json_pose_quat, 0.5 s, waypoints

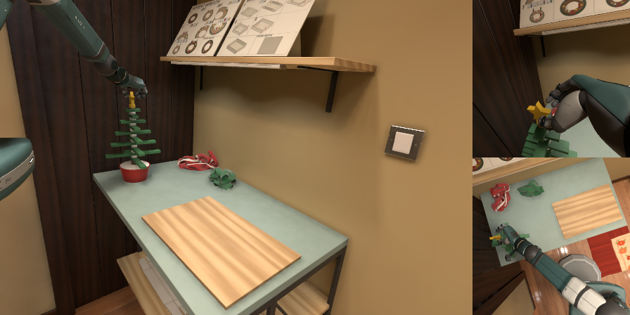R 399 576 404, -13 74 -66, 97 23 7, 32, tips 15 23 124, 21 70 125, 4 71 125. Base. Camera 413 -659 520, 35 88 -30, 93 -35 8
{"arm": {"position": [0.399, 0.576, 0.404], "rotation": [0.302, -0.555, -0.723, -0.281], "gripper": 0.032, "thumb": [0.015, 0.023, 0.124], "index": [0.021, 0.070, 0.125], "middle": [0.004, 0.071, 0.125]}, "base": [0.000, 0.000, 0.000]}

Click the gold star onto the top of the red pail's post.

{"arm": {"position": [0.356, 0.504, 0.438], "rotation": [0.277, -0.565, -0.744, -0.225], "index": [0.021, 0.071, 0.125]}}
